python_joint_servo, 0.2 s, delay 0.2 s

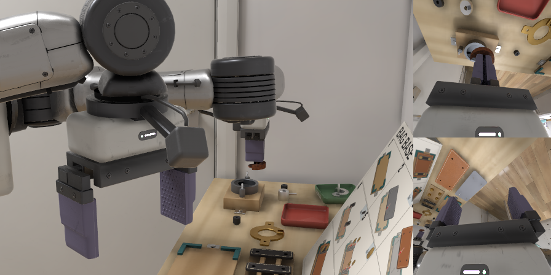R joints 101 4 -82 65 -83 103 -118, 581 39 268, 0 0 -100, 0 -100 0, 94. L joints 96 23 92 112 87 84 81, 170 663 116, 0 0 -100, 58 -82 0, 4. Torso joints 360. Base. Camera 979 -241 473, -71 66 -25, 68 73 0
right.servo_j([1.768, 0.066, -1.430, 1.129, -1.455, 1.792, -2.051])
right.gripper.move(0.094)
left.servo_j([1.675, 0.394, 1.608, 1.946, 1.511, 1.462, 1.421])
left.gripper.move(0.004)
torso.move(0.360)
base.move(0.000, 0.000, 0.000)

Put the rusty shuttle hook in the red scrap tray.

left.servo_j([1.636, 0.291, 1.664, 1.775, 1.533, 1.447, 1.695])
left.gripper.move(0.000)
